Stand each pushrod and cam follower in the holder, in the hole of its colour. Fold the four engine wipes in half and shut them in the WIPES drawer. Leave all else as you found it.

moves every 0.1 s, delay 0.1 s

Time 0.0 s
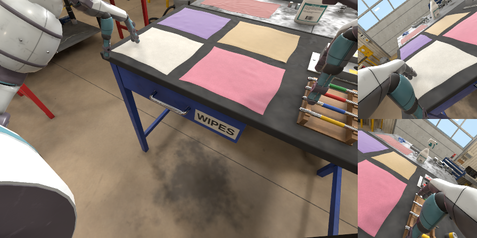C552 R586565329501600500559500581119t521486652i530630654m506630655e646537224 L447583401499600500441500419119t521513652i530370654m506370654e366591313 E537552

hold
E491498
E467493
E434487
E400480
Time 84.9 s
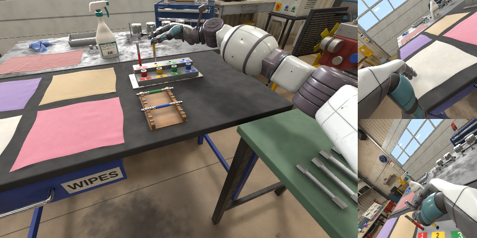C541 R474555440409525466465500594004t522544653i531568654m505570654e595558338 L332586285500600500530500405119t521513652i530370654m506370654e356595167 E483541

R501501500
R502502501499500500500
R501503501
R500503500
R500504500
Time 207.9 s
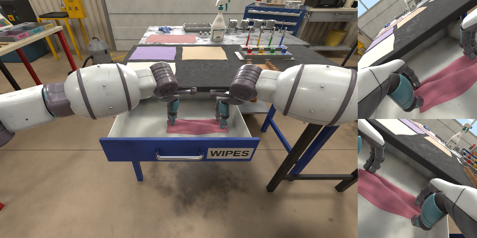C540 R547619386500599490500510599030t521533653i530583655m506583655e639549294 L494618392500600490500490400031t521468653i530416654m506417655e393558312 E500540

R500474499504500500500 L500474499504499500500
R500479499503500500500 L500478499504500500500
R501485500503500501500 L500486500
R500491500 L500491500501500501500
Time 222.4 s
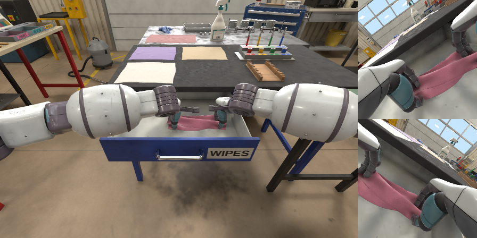C540 R547626393500599510500490599022t522539651i530577653m506584653e640557292 L496626392500599511501511401021t522461651i530421652m506417653e391566310 E500540

Lt499504502i500499502m500501501
Lt499506502i500498501
Lt499506502i500498501
Rt500497501 Lm500501501
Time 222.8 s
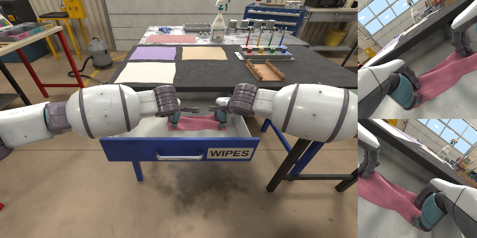C540 R547626393500599511500489599035t521531652i530587654m506587654e640557292 L495626392500599511501511401017t522459651i530423653m506420653e391566310 E500540

Rt500497501
Rt500497501 Lt500502501
Rt500497501 Lm500501500
hold
L500499501t500502500i500499501
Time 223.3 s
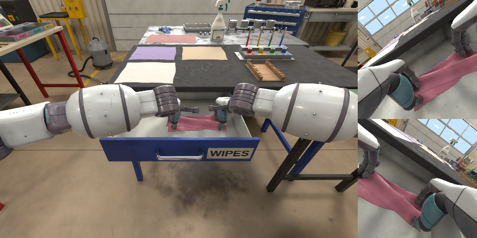C540 R547626393500599510500490599038t521529653i530587655m506587654e640556292 L495626392500599511501511401021t522463653i530422654m506421654e391566310 E500540

R500501500499500500500t500497500 L500496501
L500491500
R500499501498500500500 L500483500501501501500t500503500i500497500m500496500
R500498501498500499500 L500478501502501501500t500506500i500493500m500493500
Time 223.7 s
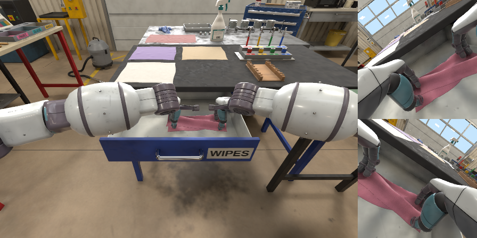C540 R547626393500600508500492600040t521528653i530587655m506587654e640556293 L495622392500599512500512401024t521465653i530420655m506421654e391564310 E500540

R500498501498500500500t500499500 L500479504503500500500t500506500i500493500m500492500e499489502
R500499500498500500500t500501500 L500484506504500500500
R500499500t500502500 L500489505
R499499500499500500500 L500494503502500500500
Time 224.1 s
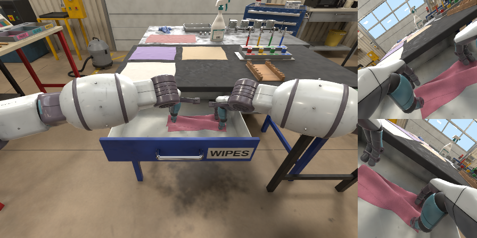C540 R547625393500600506500494600040t521527653i530587655m506587654e639555293 L495615394500599516500516401037t521470653i530413655m506413654e390561310 E500540

hold
hold
hold
Rt500499500i500501500m500502501 L500502501t500504500i500497500m500497500
R500501501 L499504503t500507500i500494500m500494500
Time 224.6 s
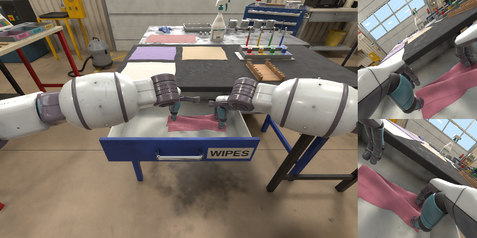C540 R547625393500600505500495600038t521529653i530587655m506587654e639555293 L495613395500598517500517402037t521471653i530413655m506413654e390561310 E500540

R500501501499499500500m500501500 L498508506502500500500i500494500
R500501501t500499500i500501500 L498511508
R501501502499500500500 L499514507502500500500
R501502502498500501500 L499516506e501506499
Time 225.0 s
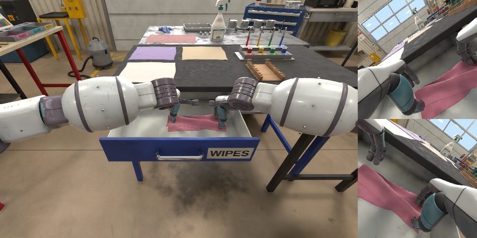C540 R547625393500600504499496600041t521528653i530588655m506588654e639555294 L495617398500598519500519402050t521477653i530407655m506407654e391563310 E500540

R500501502 L499515504
R500501501499500500500 L500512503
L500509501
R500500501 L500505500
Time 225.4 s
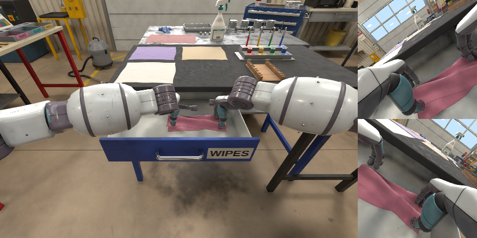C540 R547626394500600502499498600041t521527653i530589655m506588654e638555294 L494624399500598520500520402050t521477653i530407655m506407654e391565310 E500540

hold
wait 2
Rt500504500i500497500m500497500 Lt500496500i500504500m500503500
Rt500505500i500495500m500496500 Lt500495500i500505500m500505500
Rt500505500m500496500 Li500505500
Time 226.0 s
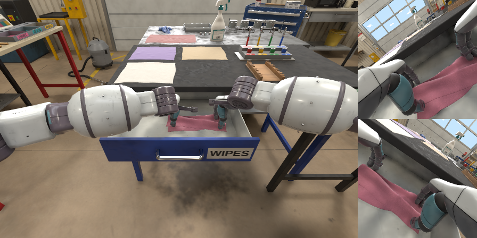C540 R547626394500600502499498600040t521528653i530588655m506588654e638555294 L495624399500598520500520402049t521477653i530407655m506407654e392566310 E500540

Rt500505500i500495500m500496500 Lt500497500i500505500m500505500
Rt500504500i500495500m500496500 Lt500497500i500505500m500505500
Rt500504500i500495500m500496500 Li500505500m500505500
Rt500504500i500495500m500496500 L500501500t500497500i500505500m500505500
